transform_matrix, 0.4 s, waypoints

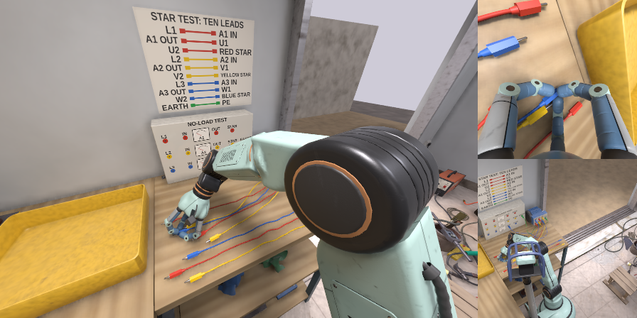R 458 220 858, -9 61 -79, 80 51 31, 8, tips 0 -14 132, 7 4 134, -12 8 133. Base. Head -24 30. Camera 100 173 1307, 79 -35 -51, -41 -91 0
matrix: -0.593 0.800 -0.087 0.458 0.606 0.515 0.607 0.220 0.530 0.307 -0.790 0.858; gripper: 0.008; thumb: 0.000 -0.014 0.132; index: 0.007 0.004 0.134; middle: -0.012 0.008 0.133
base: 0.000 0.000 0.000
head: -0.420 0.532

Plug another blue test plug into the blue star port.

matrix: -0.594 0.800 -0.088 0.457 0.603 0.515 0.609 0.221 0.533 0.308 -0.788 0.858; gripper: 0.000; thumb: 0.000 -0.010 0.130; index: 0.003 0.002 0.129; middle: -0.007 0.004 0.129
head: -0.419 0.532
